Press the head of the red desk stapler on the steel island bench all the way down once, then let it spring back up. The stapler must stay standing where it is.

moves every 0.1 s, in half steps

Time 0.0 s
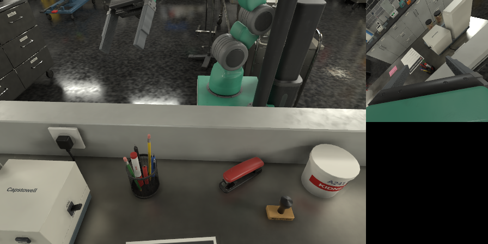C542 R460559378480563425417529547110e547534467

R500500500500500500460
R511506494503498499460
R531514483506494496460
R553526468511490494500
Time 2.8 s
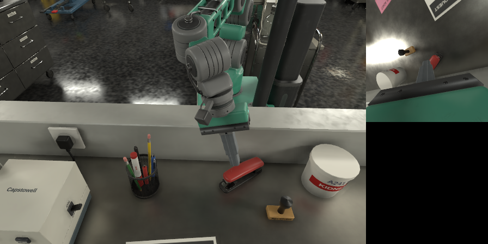C542 R532618339531592476409536520000e532542440

R512548497
R508548497
R503544499
R502540501
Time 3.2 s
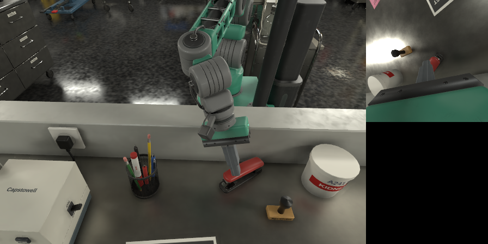C542 R533628338531592476409536520000e533544439

R500534500
R499532502
R499536502
R499538502
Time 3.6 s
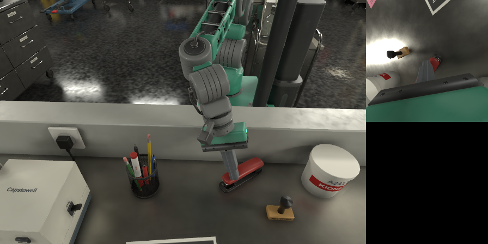C542 R533631338530592474409536519000e533545439

R501540503
R500542504
R502542505
R504542506
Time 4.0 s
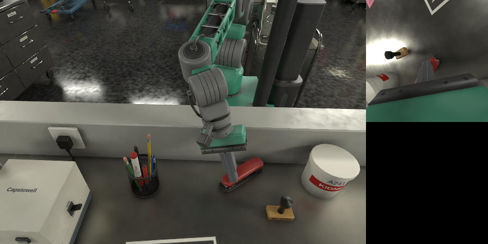C542 R533633338531591473409536519000e533546439

R504544506
R506548507
hold
hold
R504536506
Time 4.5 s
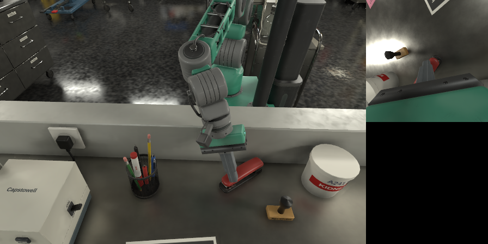C542 R533633338531591473409536519000e533546439

R504522506
R505506504
R507490505
R505476504
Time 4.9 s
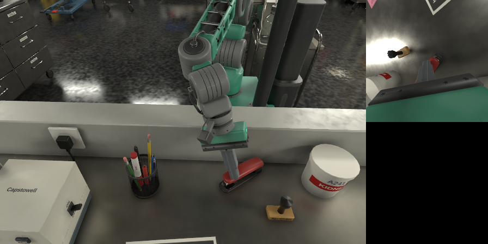C542 R533630338531592475409536520000e533545439

R501462503502500501540
R499444502499500502540
R499424502496502505540
R501416509494504508540
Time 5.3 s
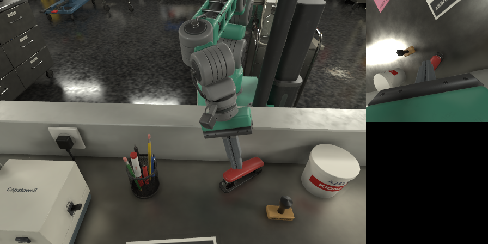C542 R533618339528592473408534520006e534542441

R500412515492506509540
R499414528492506509540
R500420535490506509540
R502440536492504508540
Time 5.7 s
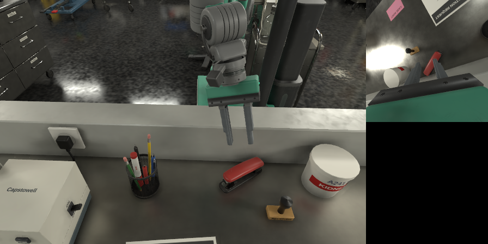C542 R533601345521592466407530522042e538537453

R503462529495502507540
R502484516498500504540
R499496506500500500540
R499502502503500499540
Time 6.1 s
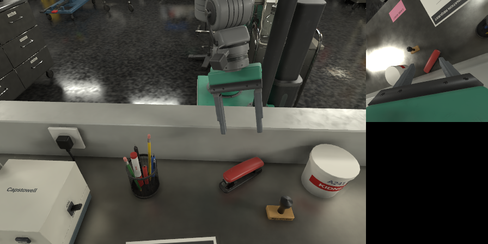C542 R534597348519591464407528522078e541536459

R500502500502500501537
R500500500500500500500
hold
hold
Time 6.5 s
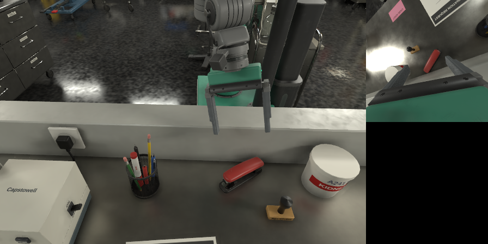C542 R533597348519592465407528522110e541536459

hold
hold
hold
hold
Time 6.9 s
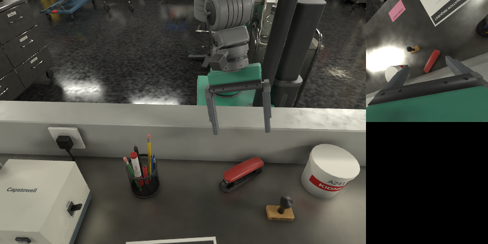C542 R534597348519592465407528522110e541536458

hold
hold
hold
hold
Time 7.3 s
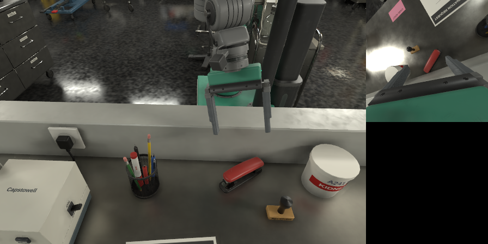C542 R534597348519592465407528522110e541536458

done
